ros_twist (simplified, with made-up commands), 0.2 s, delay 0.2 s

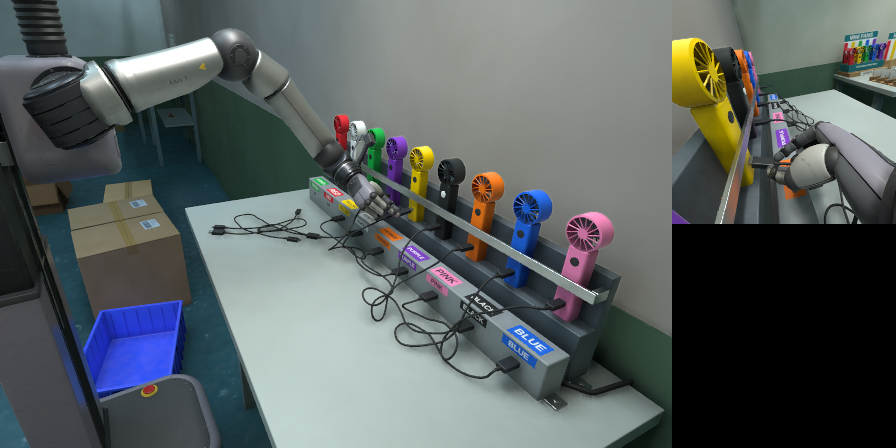R 617 -301 916, 69 -44 -57, -56 -83 -4, 2, tips 13 29 105, 13 50 106, 5 37 62, -8 34 55. Base. Camera 107 -941 1269, 45 78 -43, 87 -49 1

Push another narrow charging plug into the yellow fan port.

twist: {linear: {x: 0.000, y: -0.011, z: 0.009}, angular: {x: -0.01, y: 0.12, z: 0.20}}
gripper: {position: 0.000}
thumb: {thumb_x: 0.005, thumb_y: 0.018, thumb_z: -0.011}
index: {index_x: 0.007, index_y: -0.036, index_z: -0.012}
middle: {middle_x: 0.000, middle_y: 0.000, middle_z: -0.010}
ring: {ring_x: 0.000, ring_y: 0.000, ring_z: -0.006}
cmd_vel: {linear: {x: 0.000, y: 0.000}, angular: {z: 0.00}}
